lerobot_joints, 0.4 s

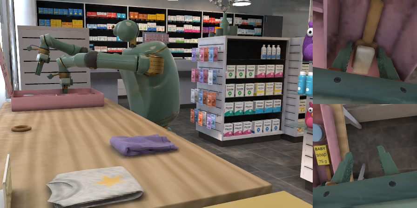R joints 124 47 -88 80 124 -108 62, 671 -314 159, 30 4 -95, 9 -100 -1, 47. L joints 115 -18 -98 56 132 -103 104, 537 -147 18, 0 0 -100, -1 -100 0, 47. Torso joints 145. Base. Camera 796 1743 267, -41 -90 -15, -91 41 1
{"right_j1.pos": 124.0, "right_j2.pos": 47.3, "right_j3.pos": -88.0, "right_j4.pos": 79.7, "right_j5.pos": 124.4, "right_j6.pos": -107.7, "right_j7.pos": 61.8, "right_grip.pos": 42, "left_j1.pos": 114.7, "left_j2.pos": -17.8, "left_j3.pos": -97.8, "left_j4.pos": 55.9, "left_j5.pos": 131.8, "left_j6.pos": -103.0, "left_j7.pos": 104.2, "left_grip.pos": 43, "t1.pos": 145.3, "forward.pos": 0.0, "left.pos": 0.0, "turn_left.pos": 0.0}

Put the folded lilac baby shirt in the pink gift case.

{"right_j1.pos": 124.0, "right_j2.pos": 47.3, "right_j3.pos": -88.0, "right_j4.pos": 79.7, "right_j5.pos": 124.4, "right_j6.pos": -107.7, "right_j7.pos": 61.8, "right_grip.pos": 42, "left_j1.pos": 119.9, "left_j2.pos": -17.9, "left_j3.pos": -95.1, "left_j4.pos": 54.8, "left_j5.pos": 137.8, "left_j6.pos": -108.4, "left_j7.pos": 106.0, "left_grip.pos": 43, "t1.pos": 145.3, "forward.pos": 0.0, "left.pos": -0.2, "turn_left.pos": 0.0}
